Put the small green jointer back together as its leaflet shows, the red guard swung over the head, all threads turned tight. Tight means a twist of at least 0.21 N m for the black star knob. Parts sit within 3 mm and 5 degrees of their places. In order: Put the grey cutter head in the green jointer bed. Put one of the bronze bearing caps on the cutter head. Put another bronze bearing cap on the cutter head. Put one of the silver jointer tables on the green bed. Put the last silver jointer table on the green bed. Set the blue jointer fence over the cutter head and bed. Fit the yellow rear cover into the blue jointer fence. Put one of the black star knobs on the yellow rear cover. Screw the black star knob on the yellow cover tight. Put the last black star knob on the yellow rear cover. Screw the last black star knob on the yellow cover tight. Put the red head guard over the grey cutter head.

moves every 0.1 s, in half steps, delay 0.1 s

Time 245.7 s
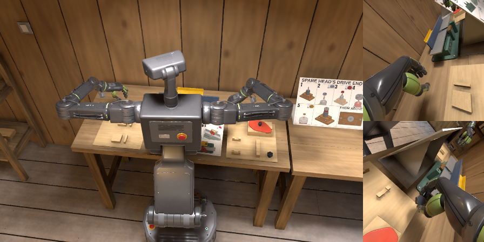C546 R563845595505600501401505490025t515526624i523566625m506566624r490542556l478542551e612782531 L395837620523597511414526456024t515473624i521434626m505434625r487433621l473432610e344780537

R415426548500462500500
R408436553500464500500
R405446554500466500500
R403454555500466500500
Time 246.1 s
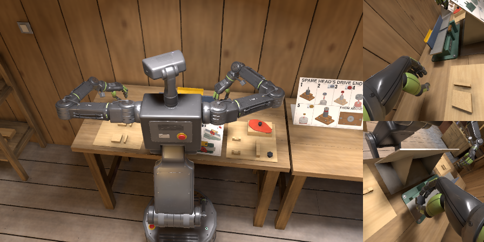C546 R544830607505600502407505463025t515526624i523566625m506566624r490543556l478542551e606782554 L395837621523597511414526456024t515473624i521434626m505434625r487433621l473432610e344780537

R401460555500464500500e425488615
R397468557502464499500e412484609
R397478557502464499500e397488603
R398488559500464500500e386494595
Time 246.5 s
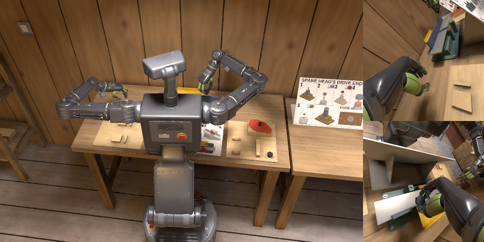C546 R519822622505600503423505436025t515526624i523566625m506566624r490543556l478542551e583779585 L394837621523597511414526456024t515473624i521434626m505434625r487433621l473432610e344780537

R396496559501462502500e373496583
R398510559503458501500e360500572
R405524554502456499500e350504557
R420540544502456499500e356510538
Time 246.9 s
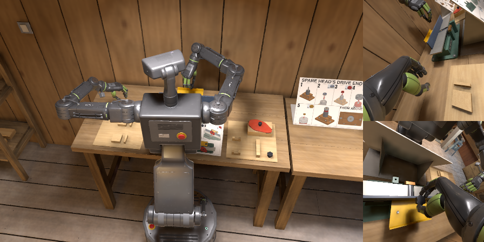C546 R498824634503600504443505418025t515526624i523566625m506566624r490543556l478542551e561779598 L394838621523597511414526456024t515473624i521434626m505434625r487433621l473432610e344779537

R440548535503458501500
R460550523503464501500
R476546515502472499500
R486536509502480499500
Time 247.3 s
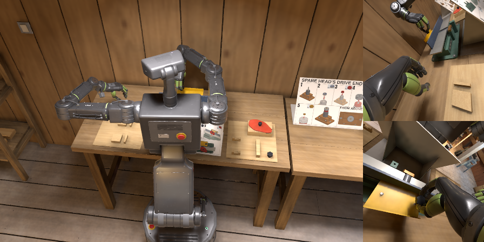C546 R485835641502600504472505404025t515526624i523566625m506566624r490543556l478542551e529783604 L394837621523597511414526456024t515473624i521434626m505434625r487433621l473432610e344780536

R493522505503486501500
R498510501
R501502497502498499500t501515496i499492498m500493498
Rt500506499i500496500m500496500
